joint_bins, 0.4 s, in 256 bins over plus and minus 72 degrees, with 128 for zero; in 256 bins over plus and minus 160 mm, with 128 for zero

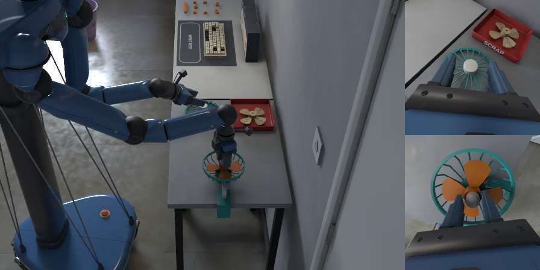R joints -19 45 54 0 -99 168, 648 -15 866, 0 1 -100, 53 -85 -1, 36. L joints 8 -13 115 -29 -52 -145, 501 363 849, 68 49 -55, 59 -81 0, 62. Torso joints 640. Camera 730 -1404 2251, -9 74 -67, 99 13 1

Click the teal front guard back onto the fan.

128 128 129 128 128 55 97 131 132 119 129 134 128 169 128
